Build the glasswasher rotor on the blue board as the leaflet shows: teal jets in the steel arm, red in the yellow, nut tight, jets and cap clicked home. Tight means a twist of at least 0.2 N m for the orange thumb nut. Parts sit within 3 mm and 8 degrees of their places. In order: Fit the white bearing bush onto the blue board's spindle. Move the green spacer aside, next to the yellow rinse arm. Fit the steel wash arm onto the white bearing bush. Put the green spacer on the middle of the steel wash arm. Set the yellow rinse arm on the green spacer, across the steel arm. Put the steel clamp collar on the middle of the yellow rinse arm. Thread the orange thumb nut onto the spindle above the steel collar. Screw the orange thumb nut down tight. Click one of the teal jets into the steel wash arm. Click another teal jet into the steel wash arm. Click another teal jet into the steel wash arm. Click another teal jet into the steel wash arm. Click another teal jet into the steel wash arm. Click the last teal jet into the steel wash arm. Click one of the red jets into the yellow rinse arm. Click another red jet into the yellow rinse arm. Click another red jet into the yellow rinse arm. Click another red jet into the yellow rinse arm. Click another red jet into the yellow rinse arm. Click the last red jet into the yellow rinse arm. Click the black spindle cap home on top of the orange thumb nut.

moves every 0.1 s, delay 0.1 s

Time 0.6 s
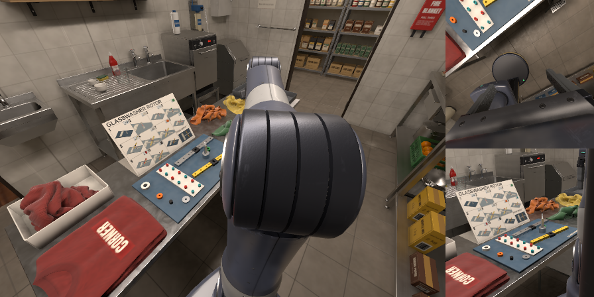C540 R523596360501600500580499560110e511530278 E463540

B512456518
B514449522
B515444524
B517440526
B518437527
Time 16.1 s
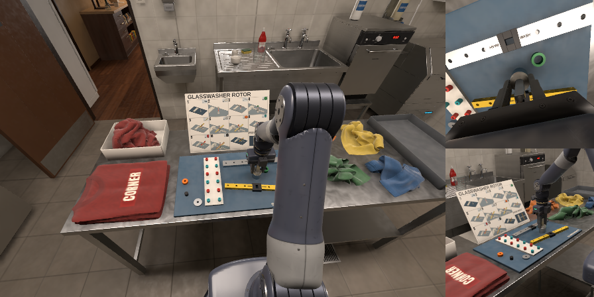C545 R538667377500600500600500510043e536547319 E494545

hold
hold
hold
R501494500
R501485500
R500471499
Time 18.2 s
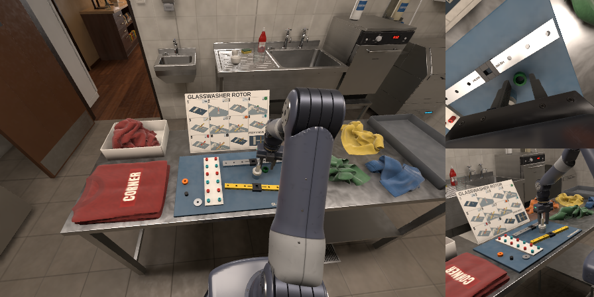C545 R550670386501600500599499484041e541553325 E494545

R499507498
R499513498500501500500
R500511499
hold
R500501499
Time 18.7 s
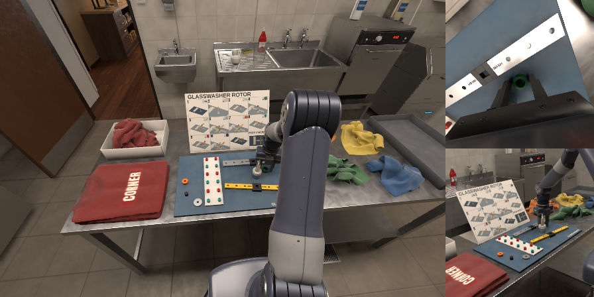C545 R550674385501600500599499483041e542555327 E494545

R500500499500500500460
hold
hold
hold
R500498499
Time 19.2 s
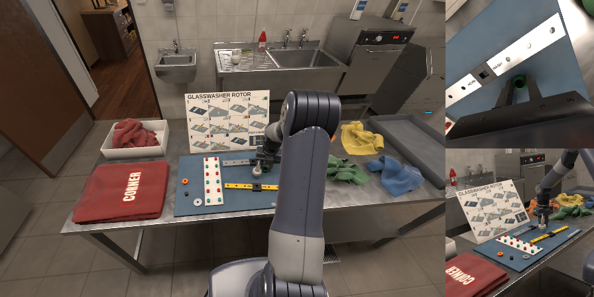C545 R550674385501600500599499483029e542555327 E494545

R500491499
R501484498500499500500
R504476490500496500500
R509474481500492500500
R513490473500488500500
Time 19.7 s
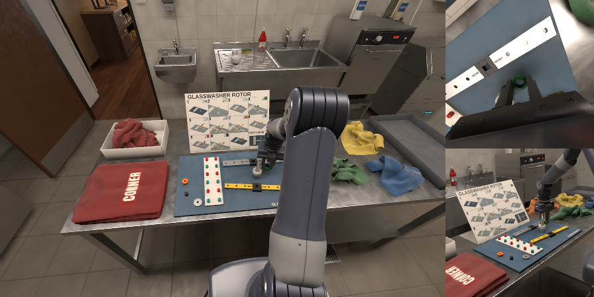C545 R552665381501600500599499489029e542549320 E494545

R515508468500486500500
R513516472500488500500
R510515480500492500500
R506512488500495500500
R503510493
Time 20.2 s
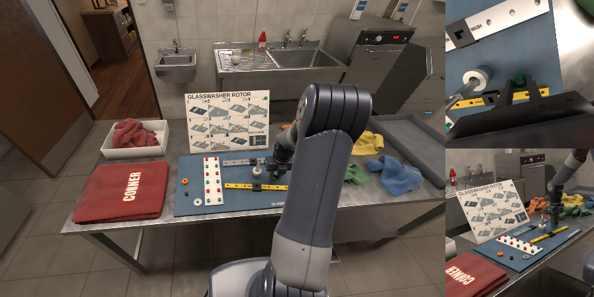C545 R557672369500600500600500508029e545547317 E494545

R501508497500499499500
R501506498
R500502499500500500500
R500500500
hold
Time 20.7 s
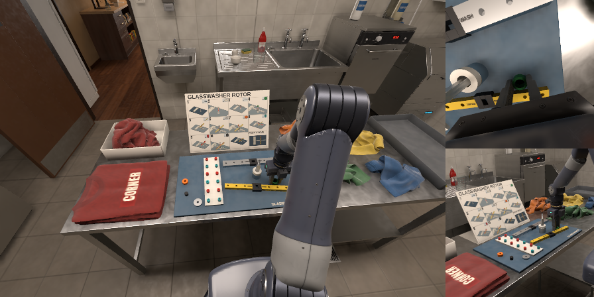C545 R558674368501600500600499509029e546548319 E494545

hold
R500499499500500500514
R500498499500500500509
R500491500
R500480500
R500465499
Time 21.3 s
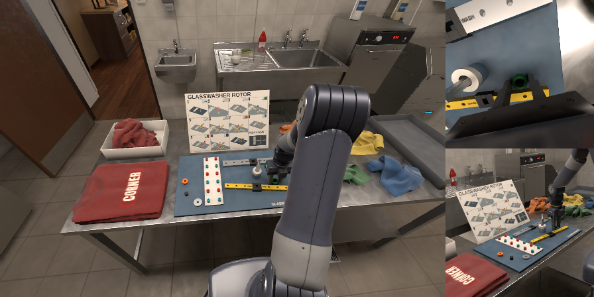C545 R558671368501600500600499509038e545546316 E494545

R498455501500503501509
R493456509500516501500
R487467518500529500500
R483486524499537500500
R481501526499541500500
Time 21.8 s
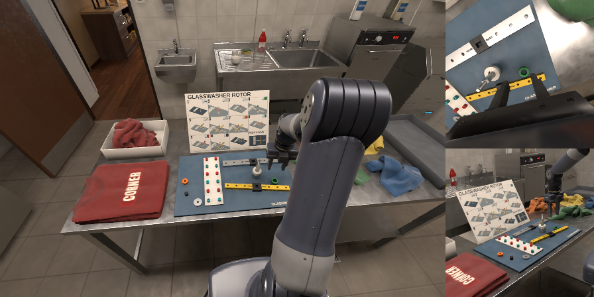C545 R554652374501600500598499479047e541542310 E494545

R481509526500541500500
R481509525501541500500
R481509525501542501500
R481511525500541501500
R483514522500537500500
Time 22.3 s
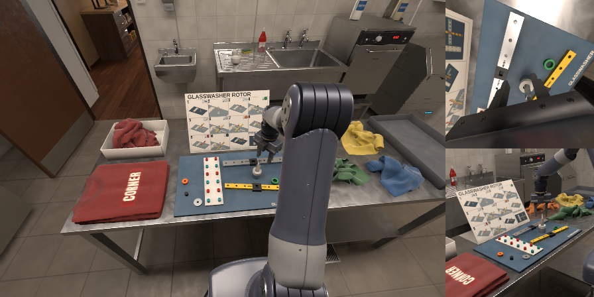C545 R544656388501600500554499416047e537550322 E494545

R485517520501533500500
R490520514501524500500
R494521508501515501500
R497518503501508501500
R499514501500503500500
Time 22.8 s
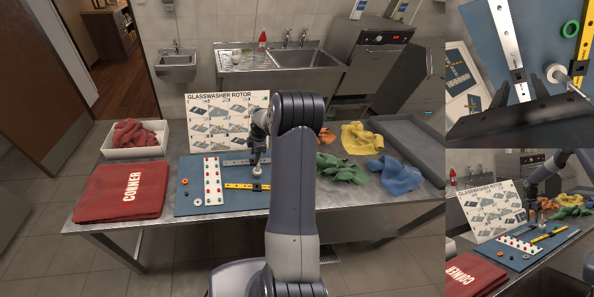C545 R537667397500600500510500401047e535558330 E494545

R500507499
hold
hold
hold
hold
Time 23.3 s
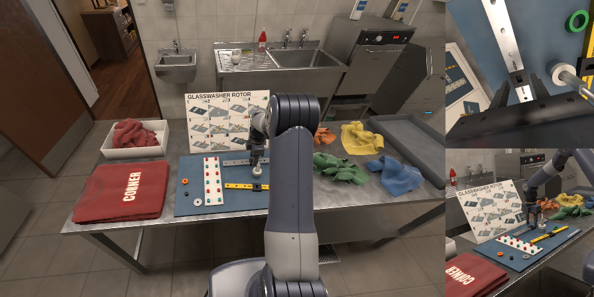C545 R537670397501600500509500400047e535559331 E494545

hold
R501507500
R501514500
R501512500
R500504499501501500460
R500500499501501500460
R500499499500500500460
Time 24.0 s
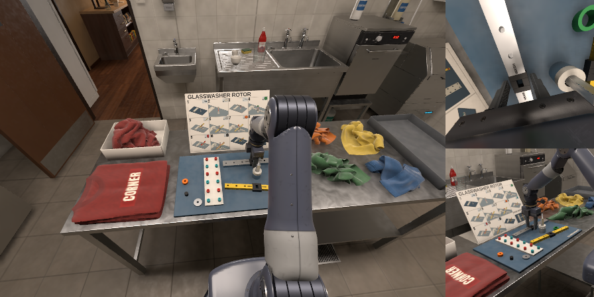C545 R537674397501600500509500400038e535561333 E494545

R501499499500500500464
R501497499
R501491499
R500481499
R500466499
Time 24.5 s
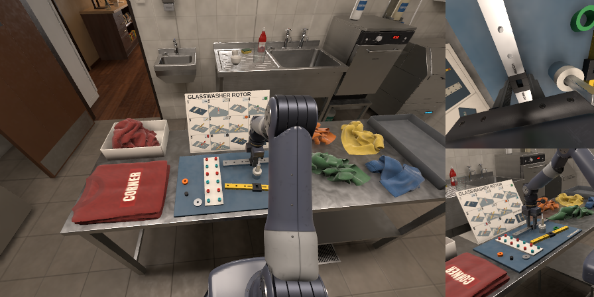C545 R537672397501600500509500400036e535559331 E494545

R500454497
R501447487
R502449476
R502459469
R502470465
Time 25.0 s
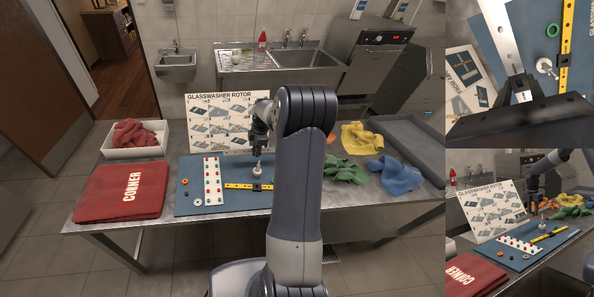C545 R538648390501600501508501400036e535545315 E494545

R502484468
R502493475
R502502485
R501507492
R500506496
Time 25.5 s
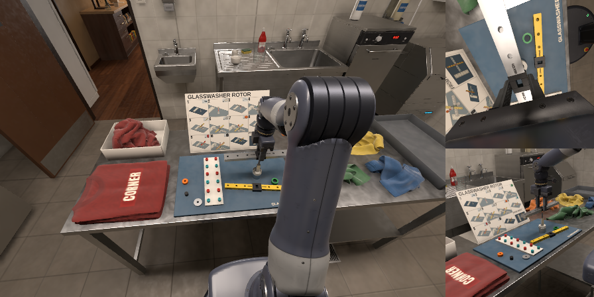C545 R538643378501600500508500400036e535539306 E494545

hold
hold
hold
R501502500
R500505500500499500500
R500508499
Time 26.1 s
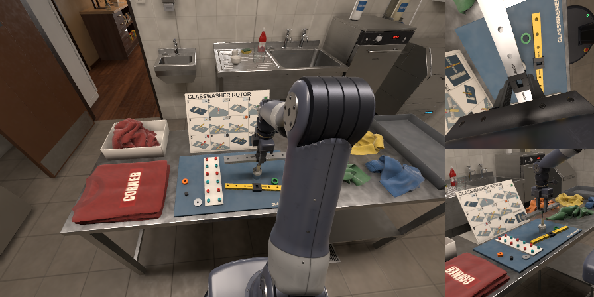C545 R538645377501600500509500400036e535540307 E494545

R500509499
R501511499
R501511500
R500509499
R500507499
